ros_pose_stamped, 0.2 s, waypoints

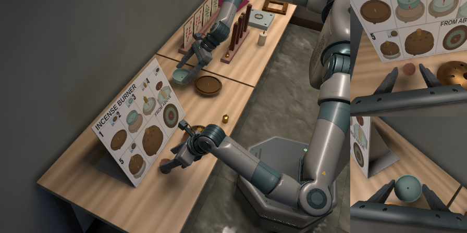R 668 63 883, 52 32 -79, 53 -85 1, 96. L 575 541 876, 56 -10 -82, -18 -98 0, 75. Camera 370 1192 1867, 19 -65 -74, -95 -30 3
right_pose: {position: {x: 0.6685, y: 0.0631, z: 0.8828}, orientation: {x: -0.909, y: -0.261, z: -0.313, w: 0.086}}
right_gripper: {position: 0.0957}
left_pose: {position: {x: 0.5746, y: 0.5408, z: 0.8765}, orientation: {x: 0.952, y: -0.084, z: 0.295, w: 0.027}}
left_gripper: {position: 0.0745}

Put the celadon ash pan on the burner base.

right_pose: {position: {x: 0.5980, y: 0.0477, z: 0.8869}, orientation: {x: -0.907, y: -0.271, z: -0.307, w: 0.094}}
right_gripper: {position: 0.0910}
left_pose: {position: {x: 0.5746, y: 0.5406, z: 0.8761}, orientation: {x: 0.952, y: -0.084, z: 0.294, w: 0.026}}
